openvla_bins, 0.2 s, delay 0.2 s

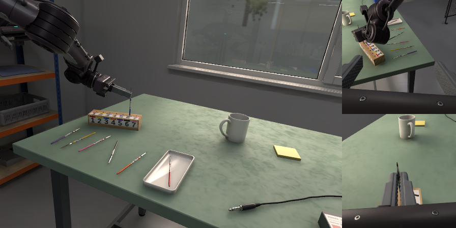R -166 -77 900, 92 38 13, 0 33 -94, 4. L -570 -278 922, 70 58 -43, -67 32 -67, 110. Camera 380, 9 -94 -34

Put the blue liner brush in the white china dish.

129 121 126 128 128 128 0 128 128 128 128 128 128 255
